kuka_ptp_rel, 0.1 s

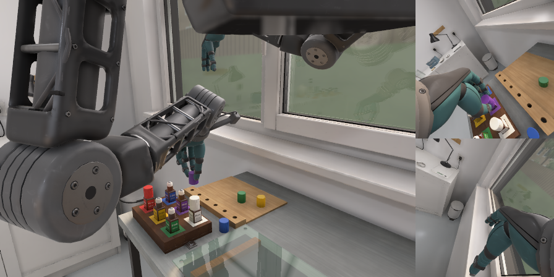R joints 58 8 -43 79 20 -90 39, 672 -45 420, 0 0 -100, 100 1 0, 96, tips 15 -12 123, 21 106 124, 4 106 125, -13 107 122. L joints -18 16 -37 124 -28 -78 55, 337 103 150, 0 -1 -100, -97 -24 0, 16, tips 15 -30 124, 24 -61 125, 5 -61 124, -10 -43 56. Torso joints 492. Camera -325 234 432, 93 -25 -27, -26 -96 -3

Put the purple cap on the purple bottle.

R: PTP_REL {A1 0.04, A2 0.05, A3 0.03, A4 0.10, A5 0.05, A6 -0.12, A7 -0.03}
L: PTP_REL {A1 1.65, A2 -0.89, A3 0.10, A4 -1.60, A5 -1.21, A6 -3.50, A7 4.97}
L: GRIP(1.3)
L: SET_thumb({thumb_x -0.1, thumb_y 3.0, thumb_z 1.0})
L: SET_index({index_x 0.3, index_y -0.9, index_z 1.0})
L: SET_middle({middle_x 0.8, middle_y -2.0, middle_z 1.0})
SET_torso({t1 -0.9})
